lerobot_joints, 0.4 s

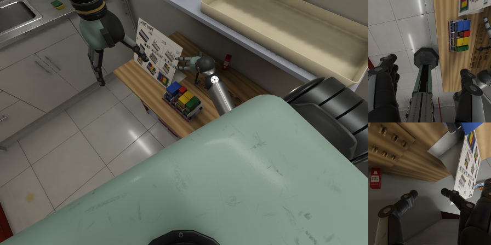R joints 0 11 9 109 2 -63 -66, 614 -408 231, 71 -26 -66, 45 88 14, 48, tips 0 -34 145, 23 103 129, 0 32 147, -23 103 129. L joints 130 3 -110 92 -71 40 -91, 484 -40 503, 0 0 -100, 0 -100 0, 126, tips 0 76 145, 23 -74 147, 0 -74 147, -23 -74 147. Torso joints 916. Base. Head -31 66. Camera 105 -33 819, 35 -21 -91, -52 -86 0
{"right_j1.pos": 0.0, "right_j2.pos": 11.0, "right_j3.pos": 9.1, "right_j4.pos": 108.6, "right_j5.pos": 1.6, "right_j6.pos": -62.6, "right_j7.pos": -65.8, "right_grip.pos": 38, "right_thumb_x.pos": 0.0, "right_thumb_y.pos": -34.0, "right_thumb_z.pos": 144.5, "right_index_x.pos": 23.0, "right_index_y.pos": 102.8, "right_index_z.pos": 128.9, "right_middle_x.pos": 0.0, "right_middle_y.pos": 31.8, "right_middle_z.pos": 146.6, "right_ring_x.pos": -23.0, "right_ring_y.pos": 102.7, "right_ring_z.pos": 129.0, "left_j1.pos": 130.4, "left_j2.pos": 3.0, "left_j3.pos": -109.9, "left_j4.pos": 92.3, "left_j5.pos": -70.8, "left_j6.pos": 39.6, "left_j7.pos": -91.1, "left_grip.pos": 100, "left_thumb_x.pos": 0.0, "left_thumb_y.pos": 75.7, "left_thumb_z.pos": 144.9, "left_index_x.pos": 23.0, "left_index_y.pos": -74.0, "left_index_z.pos": 146.6, "left_middle_x.pos": 0.0, "left_middle_y.pos": -74.0, "left_middle_z.pos": 146.6, "left_ring_x.pos": -23.0, "left_ring_y.pos": -74.0, "left_ring_z.pos": 146.6, "t1.pos": 916.0, "forward.pos": 0.0, "left.pos": 0.0, "turn_left.pos": 0.0, "pan.pos": -31.1, "tilt.pos": 66.0}

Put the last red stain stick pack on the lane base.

{"right_j1.pos": -1.0, "right_j2.pos": 11.2, "right_j3.pos": 10.0, "right_j4.pos": 109.3, "right_j5.pos": 2.1, "right_j6.pos": -61.2, "right_j7.pos": -67.2, "right_grip.pos": 38, "right_thumb_x.pos": 0.0, "right_thumb_y.pos": -34.1, "right_thumb_z.pos": 144.4, "right_index_x.pos": 23.0, "right_index_y.pos": 103.1, "right_index_z.pos": 128.6, "right_middle_x.pos": 0.0, "right_middle_y.pos": 32.1, "right_middle_z.pos": 146.6, "right_ring_x.pos": -23.0, "right_ring_y.pos": 103.1, "right_ring_z.pos": 129.3, "left_j1.pos": 130.4, "left_j2.pos": 3.0, "left_j3.pos": -109.9, "left_j4.pos": 92.3, "left_j5.pos": -70.8, "left_j6.pos": 39.6, "left_j7.pos": -91.1, "left_grip.pos": 100, "left_thumb_x.pos": 0.0, "left_thumb_y.pos": 75.7, "left_thumb_z.pos": 144.9, "left_index_x.pos": 23.0, "left_index_y.pos": -74.0, "left_index_z.pos": 146.6, "left_middle_x.pos": 0.0, "left_middle_y.pos": -74.0, "left_middle_z.pos": 146.6, "left_ring_x.pos": -23.0, "left_ring_y.pos": -74.0, "left_ring_z.pos": 146.6, "t1.pos": 915.7, "forward.pos": 0.1, "left.pos": 0.2, "turn_left.pos": 0.0, "pan.pos": -31.1, "tilt.pos": 65.9}
